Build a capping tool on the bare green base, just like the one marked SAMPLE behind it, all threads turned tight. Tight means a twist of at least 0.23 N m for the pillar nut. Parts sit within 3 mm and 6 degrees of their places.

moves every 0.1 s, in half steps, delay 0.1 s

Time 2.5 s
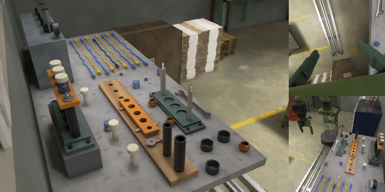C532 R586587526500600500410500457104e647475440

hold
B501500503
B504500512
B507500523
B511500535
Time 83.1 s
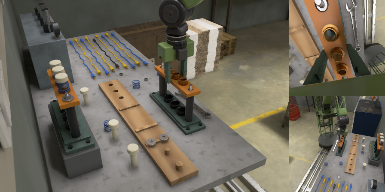C532 R523618461500600500591500542049e593472420

R500502500500500500507
hold
hold
R501490499
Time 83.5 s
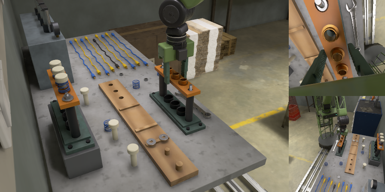C532 R523618461500600501591500542056e593472420

R500472500
R500448497500504500483
R498428493500512500500
R489430479500518500500
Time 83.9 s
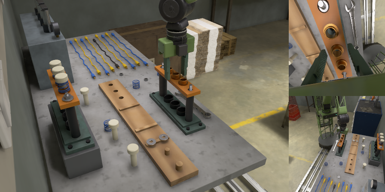C532 R523612461500600500591500541049e595469418

R480452460500522500500
R470486438499526499500
R464512421500532500500
R459532414500536500500
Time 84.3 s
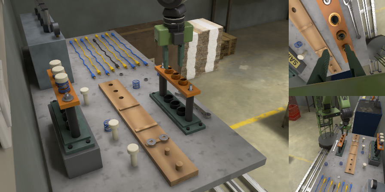C532 R519602452500600500597500525039e597464411

R459544411500538500500
R461550415499538501500
R461552415499536501500
R462556420500536500500
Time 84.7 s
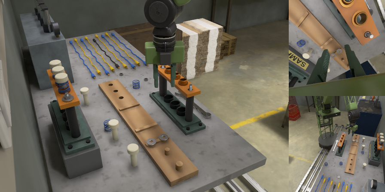C532 R512609436500600501600500501039e589468402

R463562422500536500500
R469570431499536501500
R473576440499536501500
R480574454500532500500
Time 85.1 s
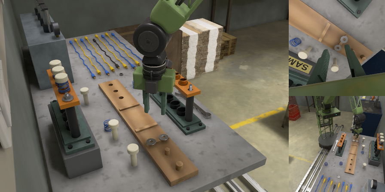C532 R503624417500600500596500470039e578475394

R487568472500526500500
R495556487499518501500
R498540496499510501500
R500522500500504500500
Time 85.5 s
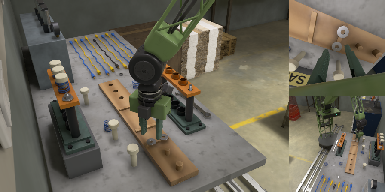C532 R500639410500600500588500452039e570484392

R500508500
hold
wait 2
R499502501
R499506501
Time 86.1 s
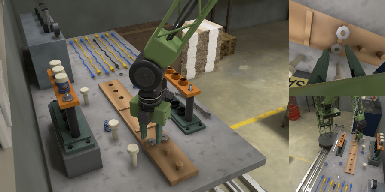C532 R500642410500600500587500450039e568486392

R499510501
R500512500
R499512499
R499510499
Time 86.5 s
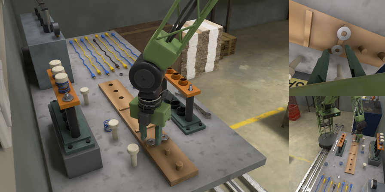C532 R500643410500600500587500451039e567488392

R500506500
hold
R500500500500500500481
R500500500
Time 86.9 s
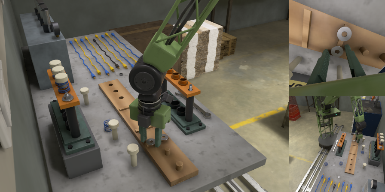C532 R500645410500600500587500451039e566489392

hold
hold
hold
hold
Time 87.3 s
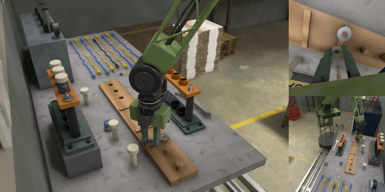C532 R500645410500600500587500451029e566489392

hold
hold
R500482500
R503462503500496500500
R515436511500486500500
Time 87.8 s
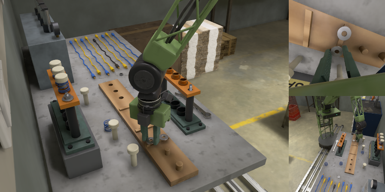C532 R500644410500600500587500451028e567488392

R525422523500476500500
R541416535500472500500
R550422543500472500500
R557428550499472499500
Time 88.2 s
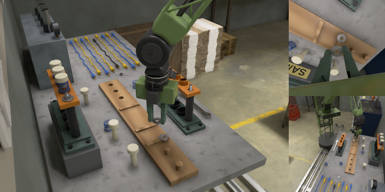C532 R507626416499600500594501467028e577476393

R559432551499472499500
R562436554501470499500
R563440555501470499500
R563446555500472500500
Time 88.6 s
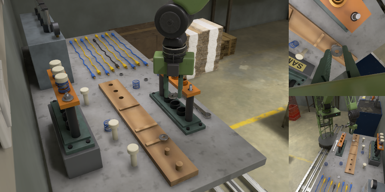C532 R518613426499600500599501485028e591465398

R560456553500476500500
R551474542501480499500
R538496532501484499500
R521514519501490499500
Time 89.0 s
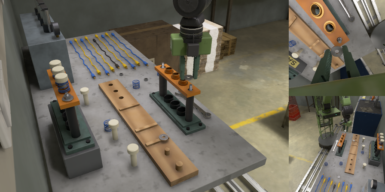C532 R531604437499600500600501506028e603457403

R507520507500496500500
R500514500500498500500
R500506500
hold
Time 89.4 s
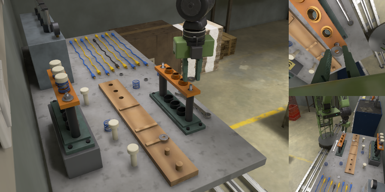C532 R533607439500600500600500509028e603458405

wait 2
R499502499
R499506499
R499510499
R500510500
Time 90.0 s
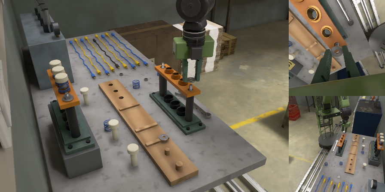C532 R533608439500600500600500509028e602458405

R500510500
R500512500
R500512500
R500510500
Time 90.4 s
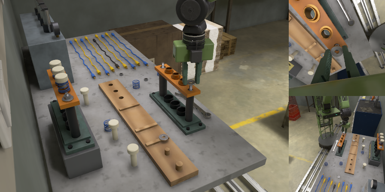C532 R533610439500600500600500509028e601459406

R500510500
R500512500
R500514500
R500512500
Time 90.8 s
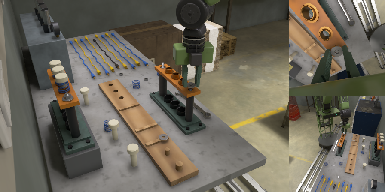C532 R533613439500600500600500509028e600460406

R500510500
R500512500
R500510500
R500506500
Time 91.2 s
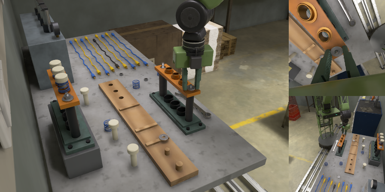C532 R533615439500600500600500509028e598462407

hold
hold
R500500500500500500510
R500500500500500500506
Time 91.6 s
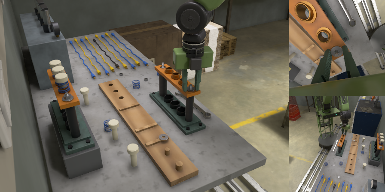C532 R533616439500600500600500509028e598462407

hold
hold
R500496500
R500480500
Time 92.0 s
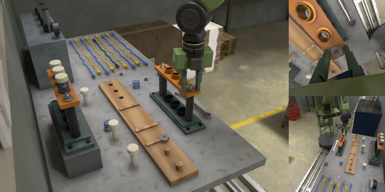C532 R533616439500600500600500509034e598462407

R497462497500500500505
R490448491
R481450480
R463474461
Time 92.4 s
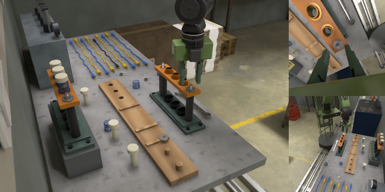C532 R532609438500600500600500509039e601459405

R447504446
R435534438
R436550436
R442568442
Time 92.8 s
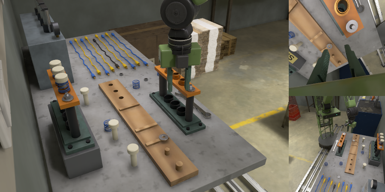C532 R520609426500600500600500509039e596461398

R453582451
R466592466
R476592476
R485584486
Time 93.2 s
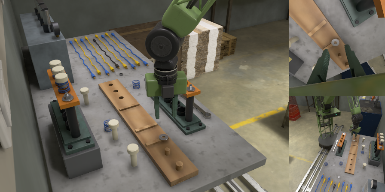C532 R511627416500600500600500509039e581472394

R493566493
R499548499
R501530499
R500514500
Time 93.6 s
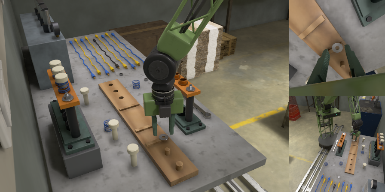C532 R510641415500600500600500509039e573482395

hold
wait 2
R500502500
R500508500
R501512499
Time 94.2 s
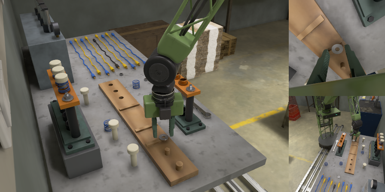C532 R510642415500600500600500509039e572483396

R503512500
R501510501
R500510500
R500506500
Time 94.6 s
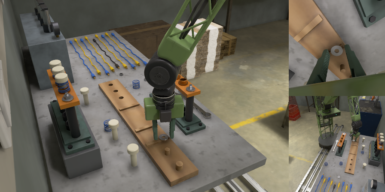C532 R510644415500600500600500509039e571484396

hold
hold
R500504500499500499481
hold
R500500500500500500500
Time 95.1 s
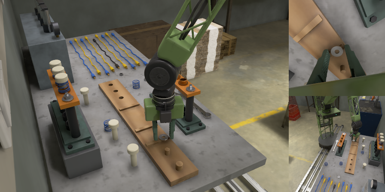C532 R510645415500600500600500509037e571485396

hold
hold
hold
hold
hold
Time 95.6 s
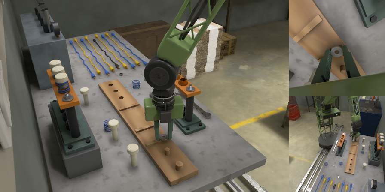C532 R510645415500600500600500509028e571485396

R500482500500500500490
R500460503
R502432513
R501416525
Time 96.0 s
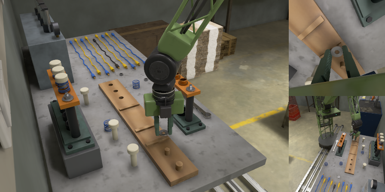C532 R510639415500600500600500509028e573482396

R503410544
R503416562
R505430578
R505438586
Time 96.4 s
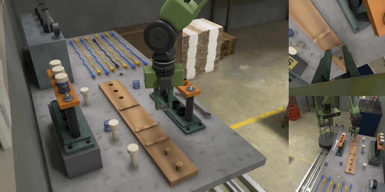C532 R510620426500600500600500509028e583472399

R505448592
R504454596
R504458599
R504458599
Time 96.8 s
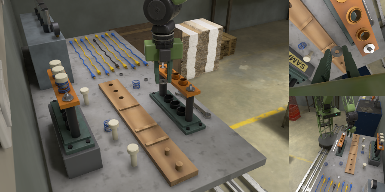C532 R511609446500600499600500509028e589470408

R506460600
R506464600
R506476597
R505488592
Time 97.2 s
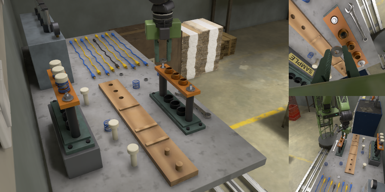C532 R512601468500600499600500509028e594471419

R505512572
R502532548
R501534523
R500528506
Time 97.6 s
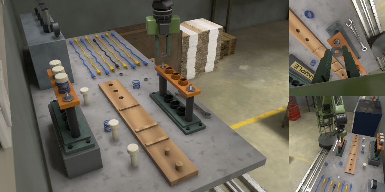C532 R513603481500600499600500509028e594476428

R500516500
hold
hold
hold
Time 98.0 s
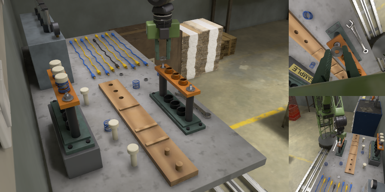C532 R513607482500600500600500509028e592478429

hold
R500502500
R501506499
R501508499
R500510500
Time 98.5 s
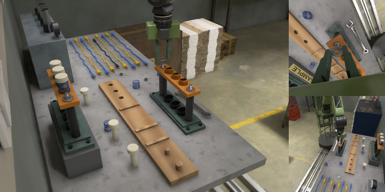C532 R513608482500600500600500509028e592478429

R500512500
R500512500
R500510500
R500512500
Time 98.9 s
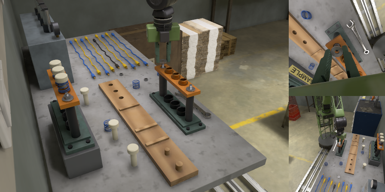C532 R513610482500600500600500509028e591479430

R500512500
R500512500
R500512500
R500512500
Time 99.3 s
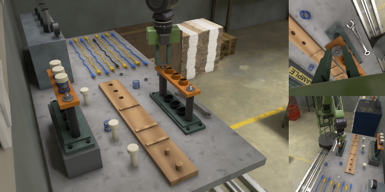C532 R513613482500600500600500509028e591480430

R500512500
R500510500
R500508500
hold
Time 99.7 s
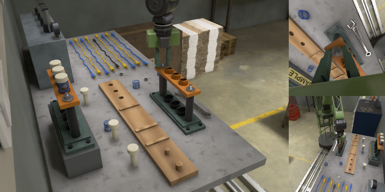C532 R513615482500600500600500509028e590482431

hold
R500500500
hold
R500500500500500500510
R500500500500500500507
hold
